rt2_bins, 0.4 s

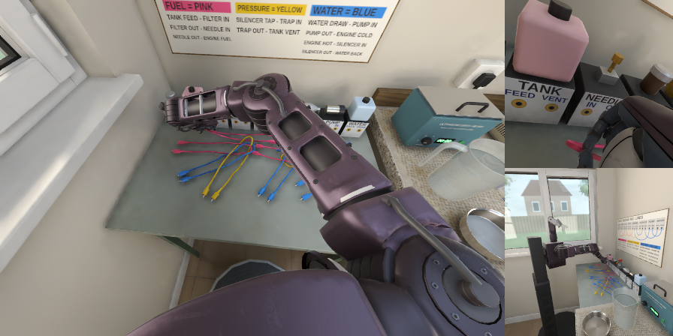R 640 -6 47, 20 14 -97, 56 -83 0, 0, tips 15 32 91, 17 45 92, 5 38 53, -8 36 47, -18 35 43. Base. Head -18 56. Camera 119 -23 528, 53 -17 -83, -31 -95 0

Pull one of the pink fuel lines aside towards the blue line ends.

0 116 130 162 131 121 158 255 128 128 128 128 128 128 128 128 128 128 128 128 128 128 128 128 128 128 128 128
